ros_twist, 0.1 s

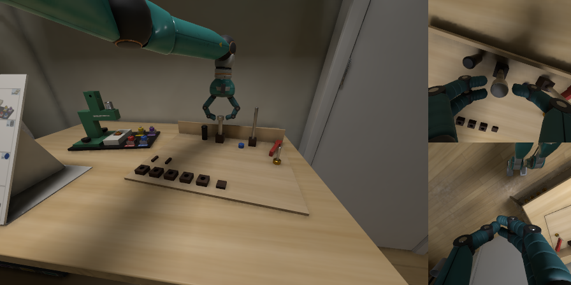R 332 -272 336, 0 1 -100, 0 100 1, 0, tips 0 -7 145, 12 3 146, -12 3 146. L 629 361 102, -3 3 -100, 61 -79 -4, 37, tips 0 28 129, 12 -27 131, -12 -26 131. Base. Head 37 26. Camera 181 55 268, 72 54 -44, 60 -80 0

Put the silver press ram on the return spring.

right_twist: {linear: {x: 0.000, y: 0.000, z: 0.000}, angular: {x: 0.00, y: 0.00, z: 0.00}}
right_gripper: {position: 0.000}
right_thumb: {thumb_x: 0.000, thumb_y: 0.000, thumb_z: 0.000}
right_index: {index_x: 0.000, index_y: 0.000, index_z: 0.000}
right_middle: {middle_x: 0.000, middle_y: 0.000, middle_z: 0.000}
left_twist: {linear: {x: 0.000, y: 0.000, z: 0.000}, angular: {x: 0.00, y: 0.00, z: 0.00}}
left_gripper: {position: 0.036}
left_thumb: {thumb_x: 0.000, thumb_y: -0.031, thumb_z: 0.000}
left_index: {index_x: 0.000, index_y: 0.020, index_z: 0.001}
left_middle: {middle_x: 0.000, middle_y: 0.018, middle_z: 0.008}
cmd_vel: {linear: {x: 0.000, y: 0.000}, angular: {z: 0.00}}
head: {pan: 0.00, tilt: 0.00}
